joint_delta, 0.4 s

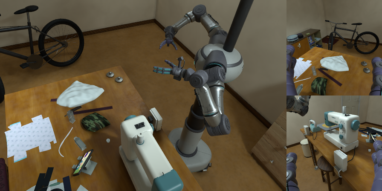R joints 116 52 40 104 24 -62 -35, 299 -87 359, -20 98 -7, 98 20 3, 83, tips 0 -50 96, 8 49 97, -8 49 97. L joints 141 120 92 142 93 53 -83, 256 300 513, 96 -26 -7, -26 -95 -16, 83, tips 0 50 96, 8 -49 97, -8 -49 97. Torso joints 408. Camera 123 1013 1060, 19 -67 -72, -95 -32 5

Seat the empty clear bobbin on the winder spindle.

R505501501501500500506500 L503491506496502506506500 T455
